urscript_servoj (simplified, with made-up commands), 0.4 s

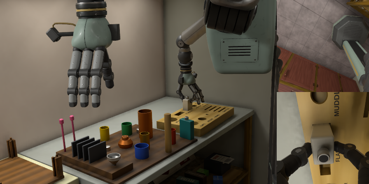R joints 87 89 -125 70 -56 12 -83, 288 -715 94, -3 2 -100, -93 38 4, 26, tips 0 -23 144, 23 77 145, 0 21 146, -23 77 145. L joints 14 127 -8 129 -72 33 -143, 334 448 433, 0 0 -100, 0 -100 0, 126, tips 0 76 145, 23 -74 147, 0 -74 147, -23 -74 147. Torso joints 925. Base. Camera 70 1122 599, 25 -94 -24, -97 -24 -5
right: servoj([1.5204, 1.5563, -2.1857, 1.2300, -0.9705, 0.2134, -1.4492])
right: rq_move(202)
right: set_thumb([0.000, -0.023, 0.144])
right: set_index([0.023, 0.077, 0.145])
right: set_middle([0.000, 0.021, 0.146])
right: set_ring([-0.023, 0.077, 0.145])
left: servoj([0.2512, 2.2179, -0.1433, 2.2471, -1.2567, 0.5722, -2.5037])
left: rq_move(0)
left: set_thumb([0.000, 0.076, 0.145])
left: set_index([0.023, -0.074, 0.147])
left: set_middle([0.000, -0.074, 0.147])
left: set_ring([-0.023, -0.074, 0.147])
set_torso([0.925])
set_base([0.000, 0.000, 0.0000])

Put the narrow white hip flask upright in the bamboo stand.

right: servoj([1.5184, 1.5531, -2.1863, 1.2256, -0.9700, 0.2174, -1.4408])
right: rq_move(209)
set_base([0.000, 0.000, 0.0003])
